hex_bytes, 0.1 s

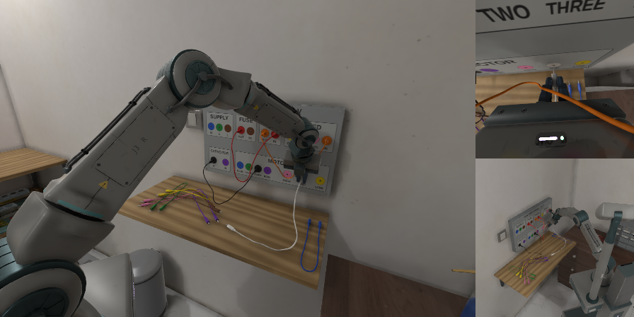R 234 327 714, 22 85 47, 90 0 -43, 10. Base. Camera 487, 1 34 94, 100 -2 0

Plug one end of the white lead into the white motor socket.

82E80381A800800800FF9800800800
